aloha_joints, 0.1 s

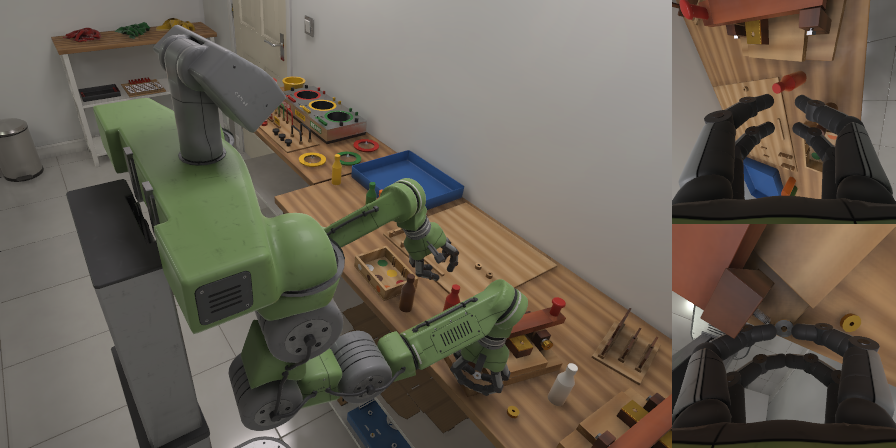R joints 9 -19 87 38 50 -134 102, 496 -263 52, 0 0 -100, 48 -88 0, 14, tips 19 -14 131, 18 16 131, -18 7 130, -18 -5 130. L joints -31 -11 85 52 32 -120 55, 554 -41 201, 49 -11 -86, -84 21 -50, 23, tips 18 19 147, 18 -19 147, -18 -19 146, -18 19 147. Torso joints 707. Base. Camera -140 -634 961, 44 67 -59, 85 -52 4
[-0.542, -0.193, 1.490, 0.907, 0.555, -2.093, 0.957, 0.18, 0.018, 0.019, 0.147, 0.018, -0.019, 0.147, -0.018, -0.019, 0.146, -0.018, 0.019, 0.147, 0.156, -0.329, 1.520, 0.657, 0.867, -2.337, 1.783, 0.11, 0.019, -0.014, 0.131, 0.018, 0.016, 0.131, -0.018, 0.007, 0.130, -0.018, -0.005, 0.130, 0.707, 0.000, 0.000, 0.000]

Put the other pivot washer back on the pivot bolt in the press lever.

[-0.542, -0.193, 1.511, 0.885, 0.554, -2.093, 0.956, 0.18, 0.018, 0.019, 0.147, 0.018, -0.019, 0.147, -0.018, -0.019, 0.146, -0.018, 0.019, 0.147, 0.160, -0.329, 1.526, 0.678, 0.903, -2.388, 1.816, 0.00, 0.019, -0.009, 0.128, 0.018, 0.008, 0.128, -0.018, 0.001, 0.127, -0.018, 0.002, 0.127, 0.704, 0.000, 0.000, 0.000]
